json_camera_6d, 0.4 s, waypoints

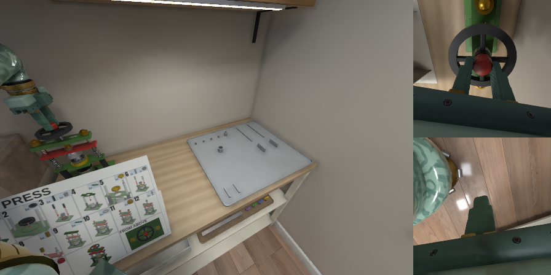R 306 814 517, 11 67 73, 91 -36 19, 0. L -570 -47 512, 0 79 62, -27 -60 76, 27. Base. Head 20 38. Camera 1426, 0 -79 -61
{"right": {"position": [0.306, 0.814, 0.517], "rotation": [-0.392, -0.649, 0.652, 0.913, -0.360, 0.191], "gripper": 0.000}, "left": {"position": [-0.570, -0.047, 0.512], "rotation": [-0.964, 0.163, -0.211, -0.267, -0.595, 0.758], "gripper": 0.027}, "base": [0.000, 0.000, 0.000], "head": [0.348, 0.662]}

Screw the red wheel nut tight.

{"right": {"position": [0.305, 0.814, 0.517], "rotation": [-0.392, -0.649, 0.652, 0.913, -0.360, 0.190], "gripper": 0.000}, "left": {"position": [-0.574, -0.046, 0.511], "rotation": [-0.747, -0.412, 0.521, 0.665, -0.460, 0.589], "gripper": 0.021}, "base": [0.000, 0.000, 0.000], "head": [0.348, 0.662]}
